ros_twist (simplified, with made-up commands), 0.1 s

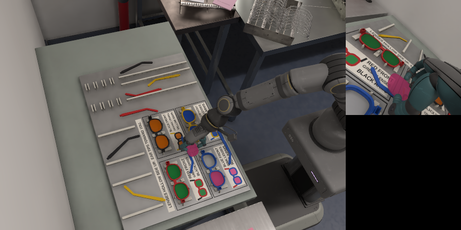R 544 -112 56, 2 10 -100, 100 -6 1, 21, tips 14 15 90, 14 62 91, 5 37 58. Base. Camera 864 303 1088, -25 -46 -85, -93 35 9

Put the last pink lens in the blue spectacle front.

twist: {linear: {x: -0.128, y: 0.106, z: -0.024}, angular: {x: 0.08, y: -0.07, z: 0.15}}
gripper: {position: 0.019}
thumb: {thumb_x: 0.000, thumb_y: 0.000, thumb_z: 0.000}
index: {index_x: 0.000, index_y: 0.000, index_z: 0.000}
middle: {middle_x: 0.000, middle_y: 0.000, middle_z: 0.000}
cmd_vel: {linear: {x: 0.000, y: 0.000}, angular: {z: 0.00}}
